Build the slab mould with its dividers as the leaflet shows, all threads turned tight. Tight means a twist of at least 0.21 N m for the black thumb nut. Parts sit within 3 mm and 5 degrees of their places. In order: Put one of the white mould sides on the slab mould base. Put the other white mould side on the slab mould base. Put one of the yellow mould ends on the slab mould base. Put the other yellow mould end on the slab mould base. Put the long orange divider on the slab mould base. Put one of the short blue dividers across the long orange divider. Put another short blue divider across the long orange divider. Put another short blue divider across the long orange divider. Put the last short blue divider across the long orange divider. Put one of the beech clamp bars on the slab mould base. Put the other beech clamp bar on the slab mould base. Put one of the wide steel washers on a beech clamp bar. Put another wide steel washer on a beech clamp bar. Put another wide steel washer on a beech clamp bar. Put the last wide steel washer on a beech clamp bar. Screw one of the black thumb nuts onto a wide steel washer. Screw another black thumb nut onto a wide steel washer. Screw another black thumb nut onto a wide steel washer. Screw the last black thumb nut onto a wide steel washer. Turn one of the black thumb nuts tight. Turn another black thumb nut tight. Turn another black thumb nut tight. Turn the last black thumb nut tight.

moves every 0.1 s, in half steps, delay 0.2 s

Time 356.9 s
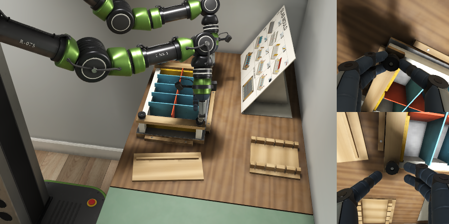C541 R524719497499600507495493600036t500473645i512526647m488526647e442657481 L537727583498600507516507402016t500516644i512483646m488484646e450672578

hold
hold
hold
hold
hold
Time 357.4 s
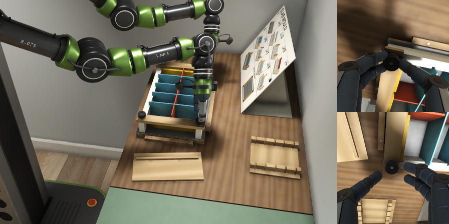C541 R524720497499600507495493600036t500473645i512526647m488526647e442658481 L538727583500600507494507400016t500516644i512483646m488484646e453669578

hold
L503496496500528500500
L505496496500550500500
L506496495500550500500
hold
hold
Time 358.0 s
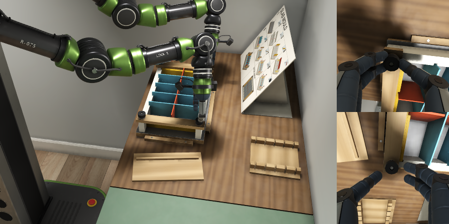C541 R524720497499600507495493600036t500473645i512526647m488526647e442658481 L538727583501600507480507402016t500516644i512484646m488484646e455667578

L505496497502506499500
hold
Lm500521491
hold
Lt500488495i500510496m500511496
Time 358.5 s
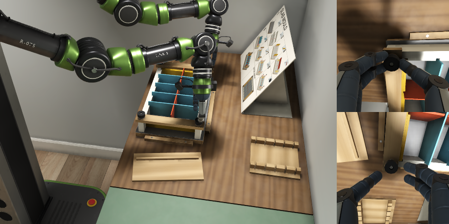C541 R524720497499600507495493600036t500473645i512526647m488526647e442658481 L538727583501600507471507405016t500517644i512484646m488484646e458664578

Lt500499500i500500501m500500501
Lt500501500i500498500m500498500
Lt500502500i500497500m500497500
Lt500503500i500496500m500496500
Lt500504500i500494500m500495499
Lt500506500m500494499
Lt500503501i500496500m500496500
